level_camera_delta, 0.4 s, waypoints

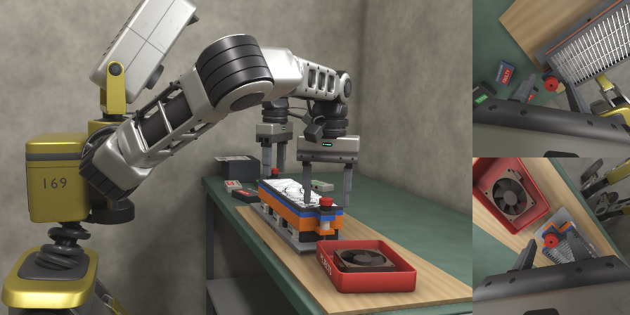R 173 212 844, 0 100 0, -96 0 29, 60. L 99 213 1151, 0 100 0, -56 0 -83, 60. Base. Camera 1195, 0 16 99, 100 -1 0

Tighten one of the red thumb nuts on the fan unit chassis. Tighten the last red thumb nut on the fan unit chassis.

R500490499500499500500 L500490500500500500500 B500500500
